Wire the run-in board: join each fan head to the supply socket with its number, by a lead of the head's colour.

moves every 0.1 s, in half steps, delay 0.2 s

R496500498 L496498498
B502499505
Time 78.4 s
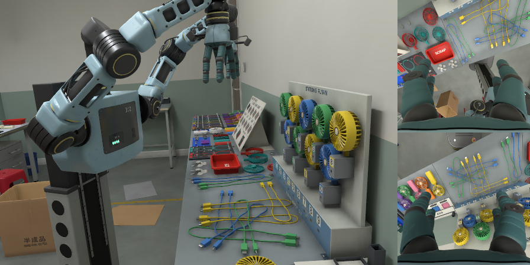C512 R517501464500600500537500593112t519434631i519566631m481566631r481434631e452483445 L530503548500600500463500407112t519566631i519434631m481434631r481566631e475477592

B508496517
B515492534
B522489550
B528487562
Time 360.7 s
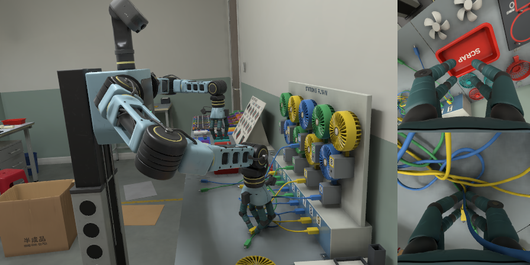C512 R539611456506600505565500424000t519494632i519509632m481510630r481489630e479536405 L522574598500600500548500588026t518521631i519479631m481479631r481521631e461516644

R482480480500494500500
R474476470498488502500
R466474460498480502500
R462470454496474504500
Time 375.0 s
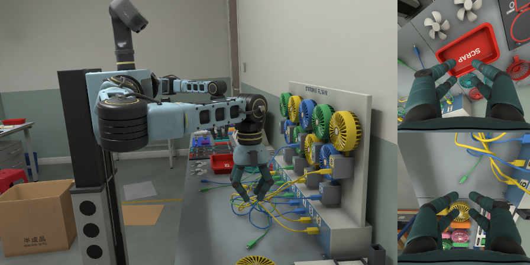C512 R530577433500600500600500494017t519484632i519517631m481517631r481484631e465518394 L522574598500600500548500588026t518521631i519479631m481479631r481521631e461516644

R514612530508568496500
R514588524504544496500
R512564518502524496500
R508538512e514512508
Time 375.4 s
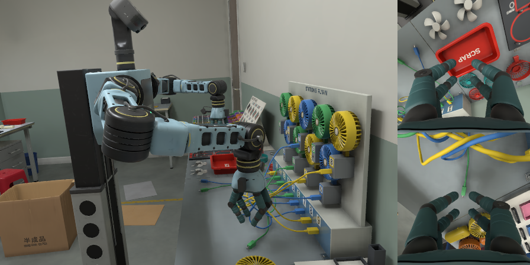C512 R531595437501600503582500443017t519484632i519517631m481517631r481484631e467523395 L522574598500600500548500588026t518521631i519479631m481479631r481521631e461516644

hold
R502508504
hold
hold
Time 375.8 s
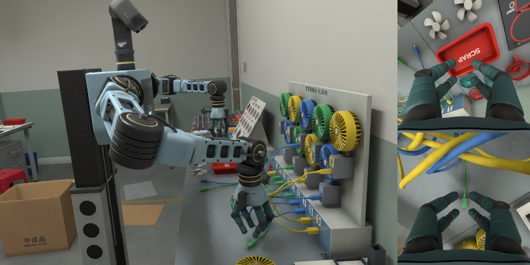C512 R532603440503600503576500435017t519484632i519517631m481517631r481484631e470527397 L522574598500600500548500588026t518521631i519479631m481479631r481521631e461516644

hold
hold
R506504506496502504500
R514512512492504506500
R514520514
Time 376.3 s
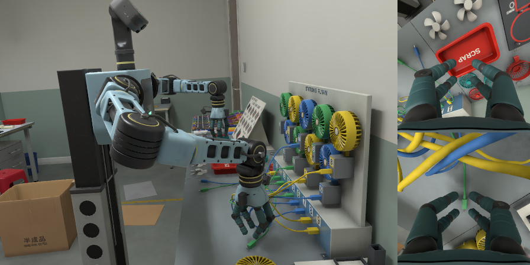C512 R533604440503600503576500435017t519484632i519517631m481517631r481484631e470527397 L522574598500600500548500588026t518521631i519479631m481479631r481521631e461516644

R510526510
R502534504498502502500
R498536500t500506500i500494500m500494500r500504501
R498530500
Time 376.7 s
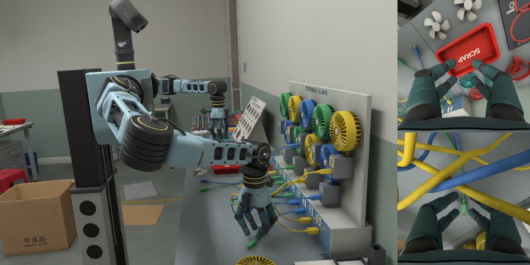C512 R535606442501600500575500433017t519484632i519517631m481517631r481484631e474529400 L522574598500600500548500588026t518521631i519479631m481479631r481521631e461516644

R498522500t500507500
Rt500507500i500494500m500494500r500506500
Rt500506500i500494500m500499500r500501500
Rt500506499
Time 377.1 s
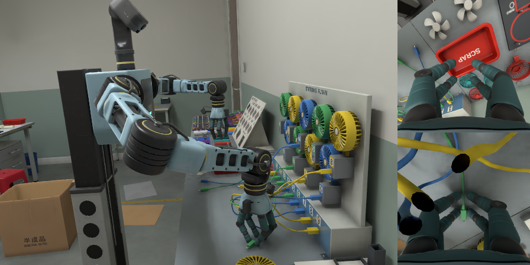C512 R535611442500600500574500433006t518489632i519512631m481513632r481486632e475531401 L522574598500600500548500588026t518521631i519479631m481479631r481521631e461516644

Rt500507499i500494500r500500499
Ri500493499m500499499
Rt500505499
Rt500510495i500486493m500486495r500513495
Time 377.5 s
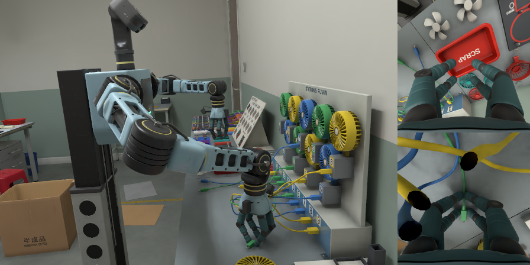C512 R535611442500600500574500433000t518494632i519509632m481513632r481487632e475531401 L522574598500600500548500588026t518521631i519479631m481479631r481521631e461516644

Rt500523486i500467478m500468481r500532482
Rt500533475i500455460m500456464r500544465
Rt500535472i500453455m500454459r500546460
hold
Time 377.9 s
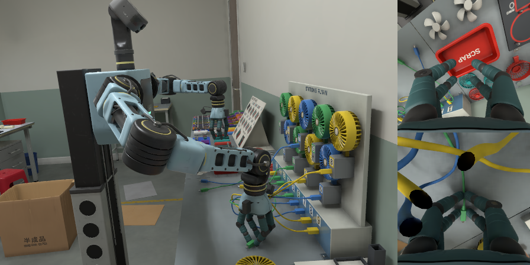C512 R535611442500600500574500433000t519494632i519508632m481511631r481488631e475531401 L522574598500600500548500588026t518521631i519479631m481479631r481521631e461516644

Rt500533474
hold
R496500498
R494496496
R486486490500498500500
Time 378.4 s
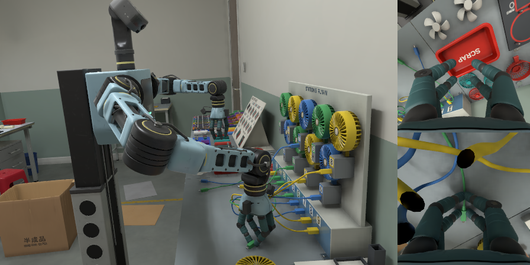C512 R535611442500600500574500433000t518497631i519506631m481510631r481489631e475532401 L522574598500600500548500588026t518521631i519479631m481479631r481521631e461516644

R478472484
R466458476500494500500
R454446470500490500500
R448436470500480502500
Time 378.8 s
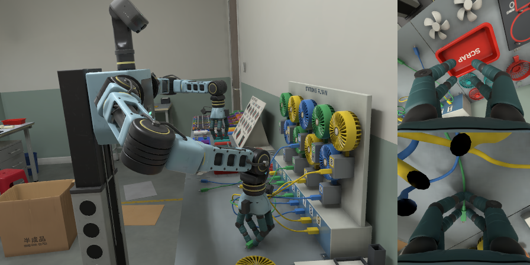C512 R534610441500600500575500433000t519497631i519506631m481510631r481489631e473530400 L522574598500600500548500588026t518521631i519479631m481479631r481521631e461516644

R448426476500466500500
R456414490500444502500
R468402504500420502500
R482394520500402502500
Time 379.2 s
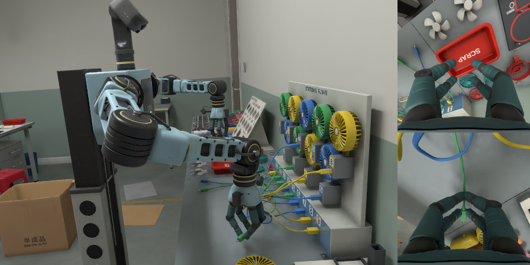C512 R527601436501600500580499440000t519497631i519506631m481510631r481489631e466524395 L522574598500600500548500588026t518521631i519479631m481479631r481521631e461516644

R496390532500390502500
R510394546500382500500
R524398554500378500500e554496518
R537406562500376500500
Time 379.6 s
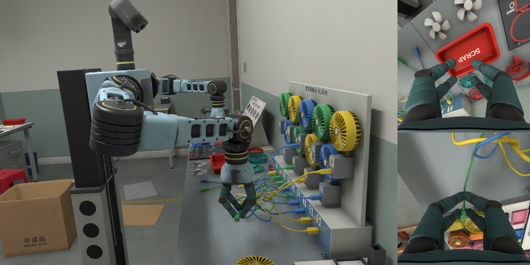C512 R523585438500600500598500482000t519497630i519506631m481510631r481489631e462519393 L522574598500600500548500588026t518521631i519479631m481479631r481521631e461516644

R545410564498376500500
R553420564498380500500
R561428559498384500500
R568438555500390500500
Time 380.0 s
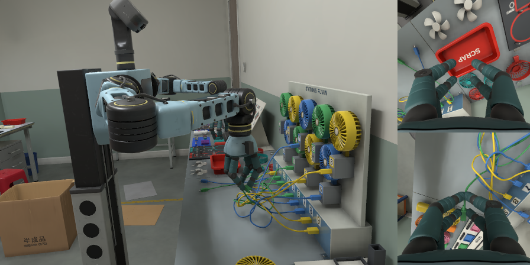C512 R528570447500600500589500546000t519497630i519506631m481510631r481489631e471519396 L522574598500600500548500588026t518521631i519479631m481479631r481521631e461516644

R574446551500394500500
R584458545500402500500e583488559
R596470537500410498500
R602484527500424496500
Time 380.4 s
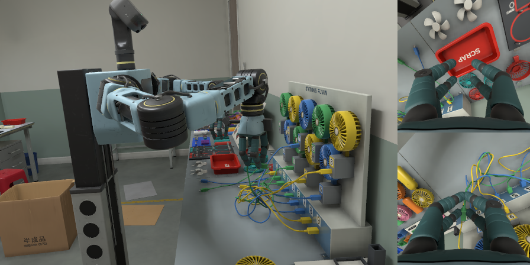C512 R538560456500600500547500588000t519497630i519506631m481510631r481489631e484519403 L522574598500600500548500588026t518521631i519479631m481479631r481521631e461516644

R604498517500440494500
R590508509500458494500
R566514503498474494500
R540514500
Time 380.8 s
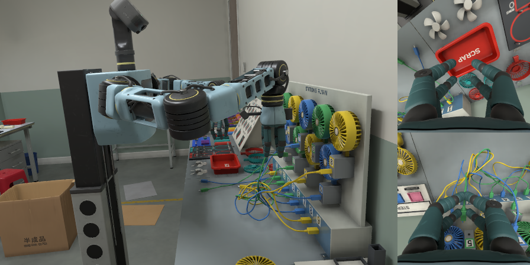C512 R554557461500600500505500600000t519497630i519506631m481510631r481489631e496518413 L522574598500600500548500588026t518521631i519479631m481479631r481521631e460516644

R520510498
hold
R502502498
hold
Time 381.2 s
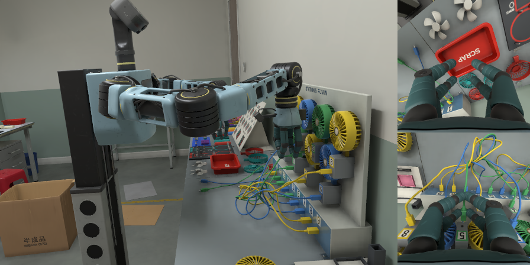C512 R562559462502600500494501600000t519497630i519506631m481510631r481489631e500518418 L522574598500600500548500588026t518521631i519479631m481479631r481521631e460516644

hold
hold
hold
R508500500502504500500
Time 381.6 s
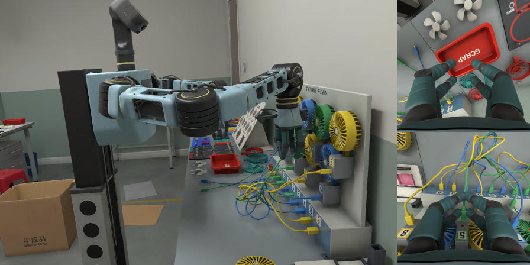C512 R563559462503600499494501600000t519497630i519506631m481510631r481489631e500518418 L522574598500600500548500588026t518521631i519479631m481479631r481521631e460516644

R516502500502508502500
R522502500
R522504500
R520506498
R518506500
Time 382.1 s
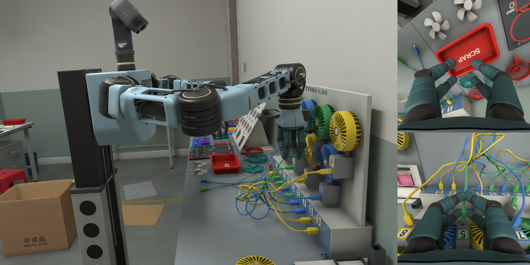C512 R565559462502600500496500600000t519497630i519506631m481510631r481489631e501518420 L522574598500600500548500588026t518521631i519479631m481479631r481521631e460516644

R516504498
R518502498
R518502498
R520502500
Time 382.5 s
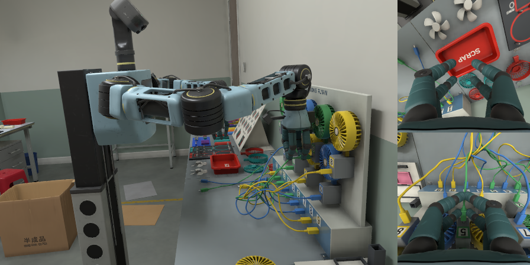C512 R568560462501600500497500600000t519497630i519506631m481510631r481489631e503518422 L522574598500600500548500588026t518521631i519479631m481479631r481521631e460516644

R518502498
hold
hold
hold
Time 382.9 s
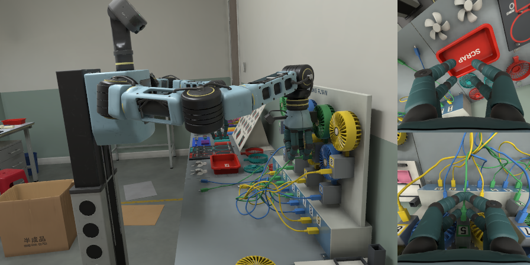C512 R570560462502600500497500600000t519497630i519506631m481510631r481489631e504518424 L521574598500600500548500588026t518521631i519479631m481479631r481521631e461517644

hold
R508502500
hold
R500500500
R494500500
R494500500
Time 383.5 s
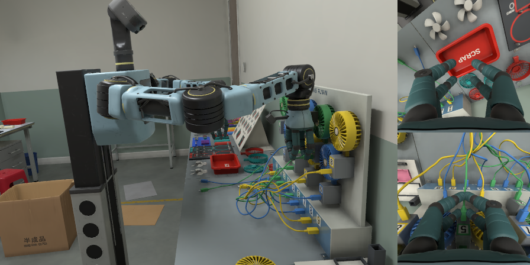C512 R570561462502600500497500600000t519497630i519506631m481510631r481489631e504518425 L521574598500600500548500588026t518521631i519479631m481479631r481521631e461517644

R494500500
hold
hold
hold
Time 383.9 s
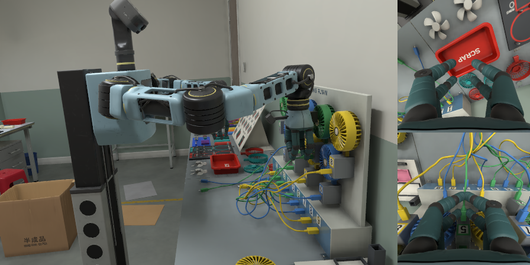C512 R570561462502600500497500600000t519497630i519506631m481510631r481489631e504518424 L522574598500600500548500588026t518521631i519479631m481479631r481521631e461517644

R498500500t500528478i500458462m500458464r500542465 L500502490500486500500t500496499i500504499m500505499r500496499
R500500500t500513490i500475482m500474483r500526483 L506506478500468500500t500487496i500518494m500518494r500482494
Rt500493499i500501497m500498497r500503497 L512510458500438500500t500495498i500507498m500507498r500494498e544512486
Rt500485501i500512500m500508500r500493500 L519516440500410500500t500487495i500519492m500519492r500481492e558522480
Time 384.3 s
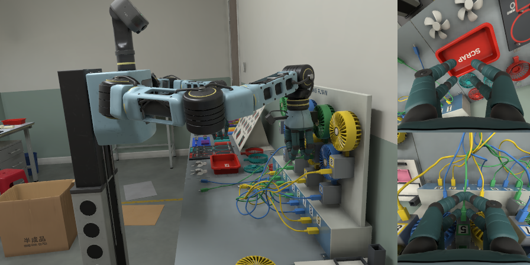C512 R570561462502600500497500600000t519497630i519506631m481510631r481489631e503518423 L522574598500600500546500589022t518519631i519481631m481481631r481519631e461516644

Ri500513501m500508501r500492501 L525520424500386500500t500504502i500494503m500494503r500506503
R500498498m500508501r500493501 L529524414500372500500
Rm500504501r500496501 L529524408500364498500m500490504
Ri500502500m500501500r500499500 L529524406500360498500
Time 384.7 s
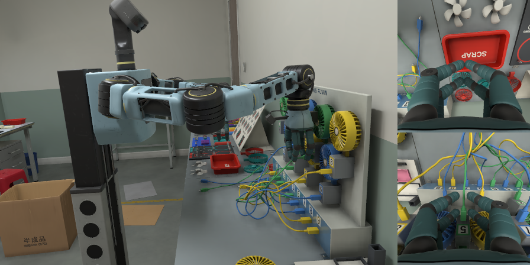C512 R570561462502600500497500600015t519484631i519515631m481516631r481483631e504518424 L525577589500600501500499600003t518511629i519492628m481492628r481509628e468519641

R496494500r500501500 L529524406498358498500
R492488500 L529524406498358498500
R482478500m500499500 L531526406498358498500e567542433
R470470498 L531524406500358498500e565538429
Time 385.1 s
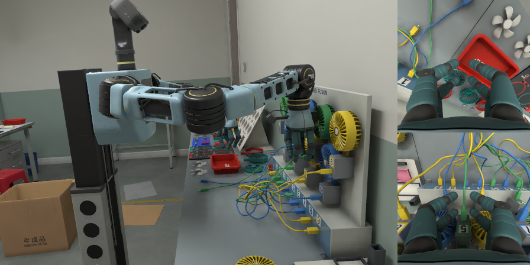C512 R570560462502600500497500600020t519482631i519518631m481519631r481481631e504518424 L531581574499600501433499574016t518516631i519484631m481484631r481516631e480526634

R444464496500498502500 L531524406500358498500e561536425
R420462495500494502500 L529524406500358498500
R388468489500488502500 L529524406500358498500
R366478483500482502500 L529524406500358498500
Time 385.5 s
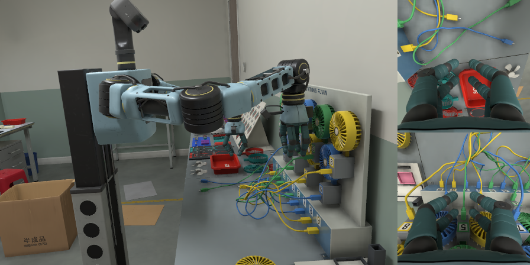C512 R565556462502600500497500600020t519482631i519518631m481518631r481482631e502517421 L536585560499600501400499507016t518516631i519484631m481484631r481516631e491533624

R358502471500476504500 L529526406498358498500
R360526455498470504500 L529526410498362498500
R373556437498462504500 L525534418500376498500e523532418
R385578423498458504500 L523542432500394498500e515528428
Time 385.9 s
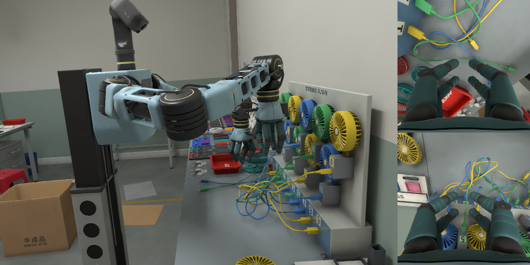C512 R546553459502600500487500599020t519482631i519518631m481518631r481482631e492517410 L541589545499600500422500437016t518516631i519484631m481484631r481516631e498539610

R399590415500456504500 L516552452500426498500e508524448
R409590417500456504500 L510558472500454498500
R427576433500464504500 L504552488500476498500
R446556450500474502500 L500542498
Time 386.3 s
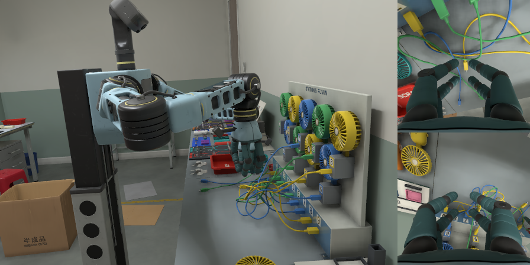C512 R530565447501600500466501594020t519482631i519518631m481518631r481482631e474518397 L545596535499600500466500406016t518516631i519484631m481484631r481516631e502544598

R468532472 L498528502
R484516486500492500500
hold
hold
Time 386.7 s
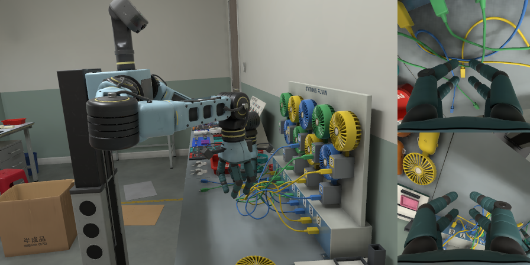C512 R521574439500600500453500588020t519482631i519518631m481518631r481482631e461516392 L545603534500600501473500404016t518516631i519484631m481484631r481516631e501547596

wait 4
R498498504
L498500504
hold
R498498504
hold
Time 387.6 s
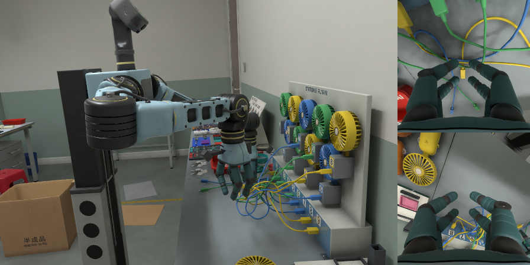C512 R521575438500600500452500588020t519482631i519518631m481518631r481482631e460516392 L545603534500600501473500404016t518516631i519484631m481484631r481516631e501547596

hold
hold
L496502506496498486500
L492504508492494472500
L488508508488494460500
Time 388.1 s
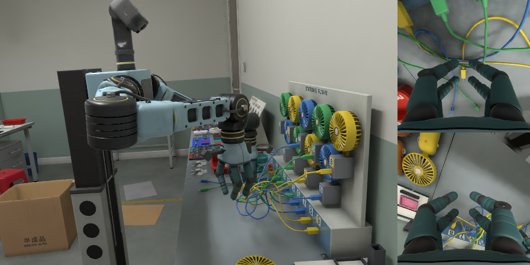C512 R521574439500600500452500588020t519482631i519518631m481518631r481482631e460516392 L545603534500600500473500404016t518516631i519484631m481484631r481516631e501547596

L488512506488496454500
L488514504488498454500
L490516504488500454500
L488516502488500456500
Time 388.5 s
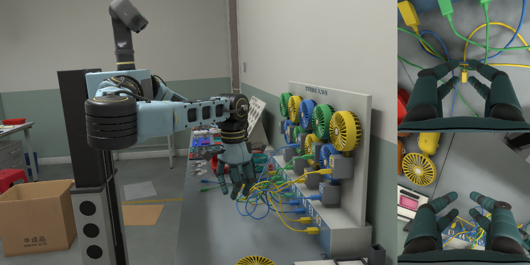C512 R521574439500600500452500588020t519482631i519518631m481518631r481482631e460516392 L544605535520598496476501403016t518516631i519484631m481484631r481516631e496549603

R498498502 L488518502488500460500
L490518502490500470500
L494516502t500496500i500505500m500505500r500495500
L496514502
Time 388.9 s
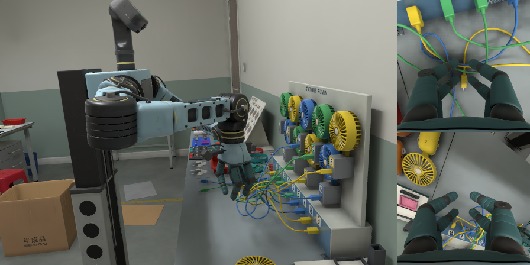C512 R521574439500600500452500588020t519482631i519518631m481518631r481482631e460516392 L544607535542590490476501403016t518516631i519484631m481484631r481516631e490552610

L498510500t500496500i500505500r500495500
Lt500496500i500505500m500505500r500498500
Lt500496500i500505500m500499500r500501500
L498504502t500496500i500505500m500500499r500501500
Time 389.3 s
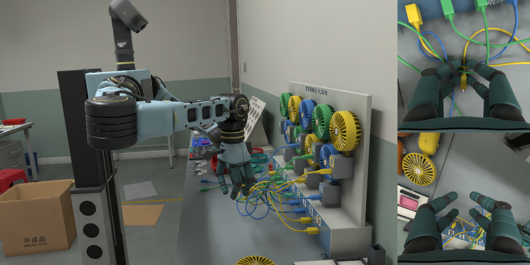C512 R521574439500600500452500588020t519482631i519518631m481518631r481482631e460516392 L543609535547588488476500403008t518512631i519488631m481487631r481513631e487554611

Lt500496500i500505500m500500499e504494500
Lt500496500i500505500
Lt500495500i500505500m500499500
L498502502t500495500i500506499
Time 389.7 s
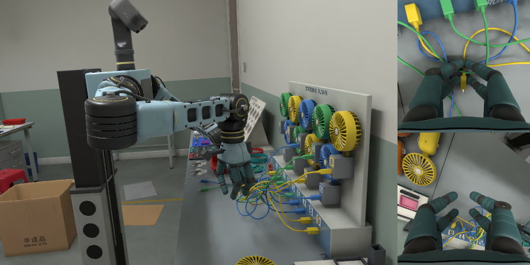C512 R521574439500600500452500588020t519482631i519518631m481518631r481482631e460516392 L543609535547588488476500403000t518508631i519493631m481487631r481513631e487554611

Lt500494499i500506499
Lt500495497i500509496m500505498r500495498
Lt500484491i500525485m500522490r500478490
Lt500473482i500540468m500537476r500463475
Lt500467474i500547453m500544463r500455462
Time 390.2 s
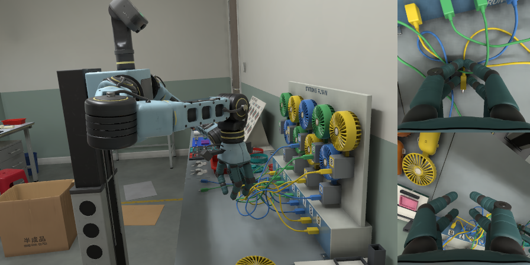C512 R521574439500600500452500588020t519482631i519518631m481518631r481482631e460516392 L543609535547588488476500403000t518506632i519494633m481487630r481512631e488553611

Lr500456462
L498500502
L492498502500498500500t500469476
L484496502500492500500
L472494500500486500500
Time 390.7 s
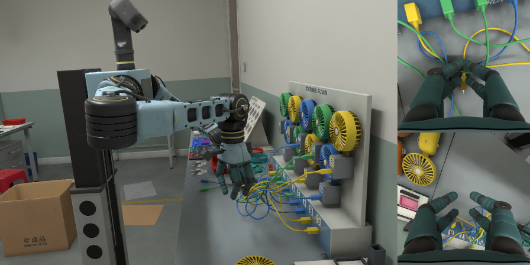C512 R521574439500600500452500588020t519482631i519518631m481518631r481482631e460516392 L543609535546588488476500403000t518503630i519495632m481490630r481511630e488553611

L462494498500478500500e482528486
L452496492500472500500e472542476
L446498488500468498500e464552468
L442498484500468498500e460556460
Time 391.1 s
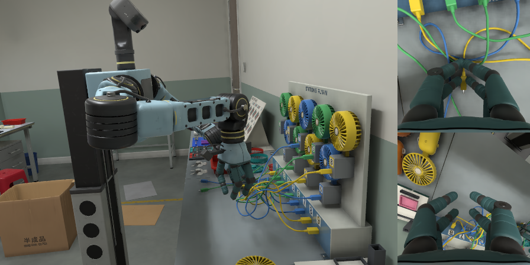C512 R521574439500600500452500588020t519482631i519518631m481518631r481482631e460516392 L539609535547588492483500401000t518503630i519495632m481490630r481510630e486554611

L444498484500468500500t500473479i500543460m500539469r500460468e460554458
L452500486500472500500t500478485i500537470m500533478r500466477e462546460
L462500490500478500500t500484489i500530478m500526485r500473484e470534468
L476502496t500490494i500521487m500518492r500481491e480522480
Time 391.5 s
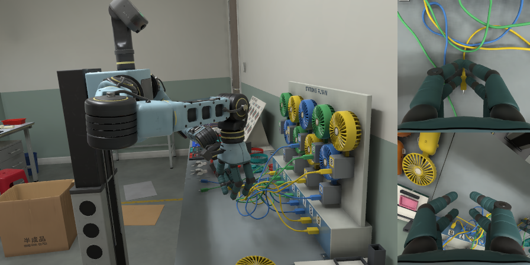C512 R521574439500600500452500588020t519482631i519518631m481518631r481482631e460516392 L531609532548588500500499400000t518503630i519495632m481489630r481511630e481563606

Lt500496497i500511493m500509496r500490496
Lt500500499i500504497m500503499r500496499
Li500503498
Lt500499499
